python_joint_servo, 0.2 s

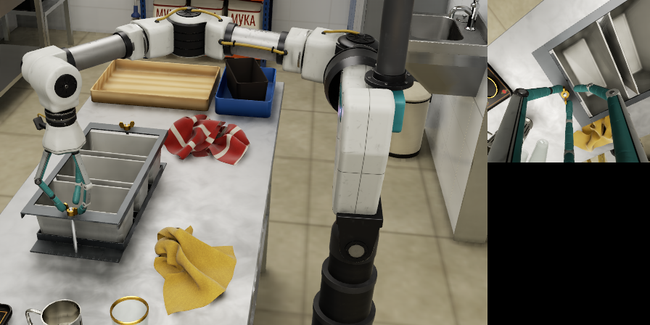R joints 95 15 -94 65 -86 88 22, 613 25 126, 0 0 -100, -88 -47 0, 29, tips 0 -20 200, 17 9 199, -20 13 201. Torso joints 370. Base. Camera 138 1114 926, 8 -85 -51, -99 -12 3
arm.servo_j([1.654, 0.257, -1.644, 1.137, -1.499, 1.539, 0.387])
arm.gripper.move(0.029)
arm.move_thumb(0.000, -0.020, 0.200)
arm.move_index(0.017, 0.009, 0.199)
arm.move_middle(-0.020, 0.013, 0.201)
torso.move(0.370)
base.move(0.000, 0.000, 0.000)

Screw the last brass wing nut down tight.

arm.servo_j([1.660, 0.259, -1.662, 1.151, -1.486, 1.525, 0.737])
arm.move_thumb(0.000, -0.019, 0.199)
arm.move_index(0.017, 0.009, 0.200)
arm.move_middle(-0.022, 0.010, 0.201)
torso.move(0.373)
